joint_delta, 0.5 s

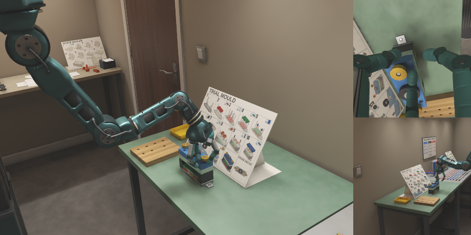R joints 5 22 86 -24 -76 -143, 552 -82 121, 0 0 -100, -74 67 0, 37, tips 0 -28 152, 24 14 152, -21 12 152. Torso joints 831. Base. Camera 17 -977 746, 41 82 -39, 88 -47 -7

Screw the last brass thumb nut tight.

R515573376502552508502t500501500i499500500m497502500 B500500500
